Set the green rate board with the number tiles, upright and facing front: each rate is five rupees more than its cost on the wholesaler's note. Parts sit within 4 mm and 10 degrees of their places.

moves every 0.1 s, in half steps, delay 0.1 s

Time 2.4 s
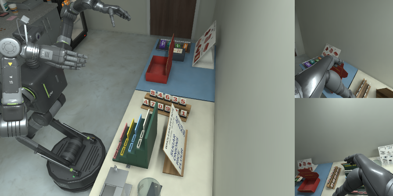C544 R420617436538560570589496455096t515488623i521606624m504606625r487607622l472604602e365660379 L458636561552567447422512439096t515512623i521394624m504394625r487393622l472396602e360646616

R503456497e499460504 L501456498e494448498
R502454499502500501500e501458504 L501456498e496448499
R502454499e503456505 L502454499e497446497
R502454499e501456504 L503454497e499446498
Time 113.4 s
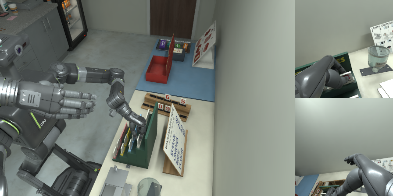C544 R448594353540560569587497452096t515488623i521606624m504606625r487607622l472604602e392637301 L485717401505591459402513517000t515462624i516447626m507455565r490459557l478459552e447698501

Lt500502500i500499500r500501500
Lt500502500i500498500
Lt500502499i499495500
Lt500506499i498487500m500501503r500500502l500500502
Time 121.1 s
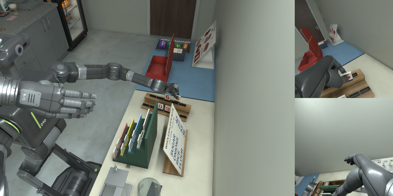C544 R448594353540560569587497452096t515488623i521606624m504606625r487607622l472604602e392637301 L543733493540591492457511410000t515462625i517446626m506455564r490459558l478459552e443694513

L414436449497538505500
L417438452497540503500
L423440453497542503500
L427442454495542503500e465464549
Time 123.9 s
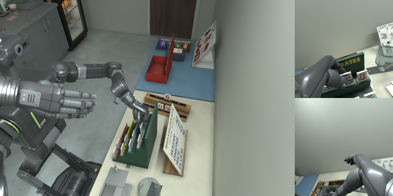C544 R448594353540560569587497452096t515488623i521606624m504606625r487607622l472604602e392637301 L489710415504592460402511515000t515462625i517446626m506455564r490459558l478459552e444693512

L498500501501500502500e504492501
L496504501
L498508499501498502500
L498508499
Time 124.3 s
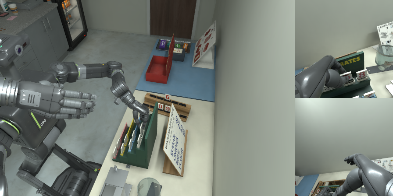C544 R448594353540560569587498452096t515488623i521606624m504606625r487607622l472604602e392637301 L488711415503592461402509515000t515462625i517446626m506455564r490459558l478459552e444693512

L498510499
L498510501
L498510501
L498510501
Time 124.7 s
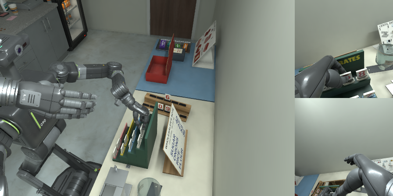C544 R448594353540560569587497452096t515488623i521606624m504606625r487607622l472604602e392637301 L488713415503592461401509515000t515462625i517446626m506455564r490459558l478459552e444694512

L498510501
L498510501
L498510501
L498510499
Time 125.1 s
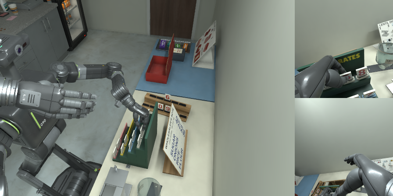C544 R448594353540560569587497452096t515488623i521606624m504606625r487607622l472604602e392637301 L488716415503592461401509515000t515462625i517446626m506455564r490459558l478459552e443695512

hold
hold
L498498501
hold
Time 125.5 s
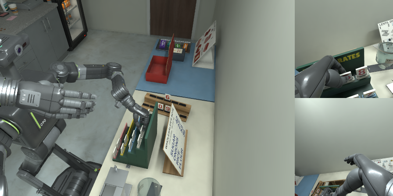C544 R448594353540560569587497452096t515488623i521606624m504606625r487607622l472604602e392637301 L488717415503592461401509514000t515461625i517446626m506455564r490459558l478459552e443695512

hold
hold
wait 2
Lt501496499i500504499
Lt500499500i500501500
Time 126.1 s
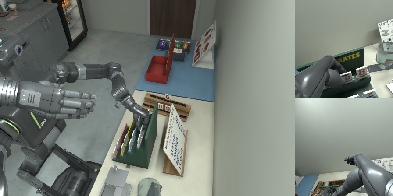C544 R448594353540560569587497452096t515488623i521606624m504606625r487607622l472604602e392637301 L488716415503592461401509515000t515462625i517446626m506455564r490459558l478459552e443695512

Lt500501500i500499500
Lt500502500i500499500
Lt500502500i500498500
Lt500503500i500497500
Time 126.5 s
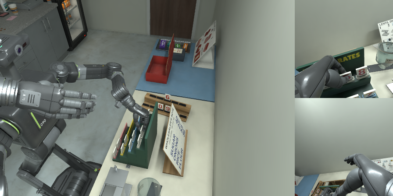C544 R448594353540560569587497452096t515488623i521606624m504606625r487607622l472604602e392637301 L488717415503592461401509515000t515463625i516444626m506455564r490459558l478459552e443695512

Lt500507499i499492499m500500502r500500502l500501502
Lt500505499r501502503l501502503
Lt500504500m500502505r501503504l501502503
Lm500501504r500502503l501502503
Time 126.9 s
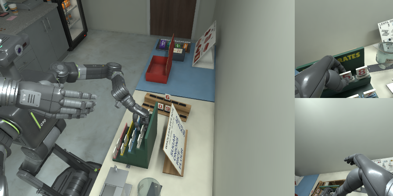C544 R448594353540560569587497452096t515488623i521606624m504606625r487607622l472604602e392637301 L488717415503592461401509515007t515469624i516438625m506455566r490460561l479460555e443695512

L496490501r500500502l500500502
L496478501m500500502r500500502l500500502
L497464503m500500502l500500502
L497450505i500501500m500500502r500500502
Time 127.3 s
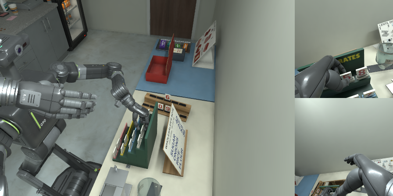C544 R448594353540560569587497452096t515488623i521606624m504606625r487607622l472604602e392637301 L488714415503592461401509514009t515470625i515436625m506457570r490461564l479461557e443695512

L494436515m500500502r500499501
L489426528m500500502r500499501l500499501
L484422545m500500502
L478426560r500499501
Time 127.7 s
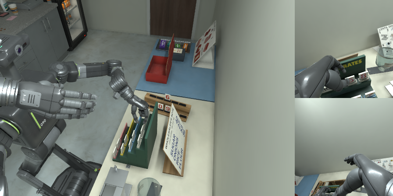C544 R448594353540560569587497452096t515488623i521606624m504606625r487607622l472604602e392637301 L487701420503592461401509514008t515470625i516437625m506457573r490460565l479461559e444688515

L477440566
L477456564
L482472553
L486482538
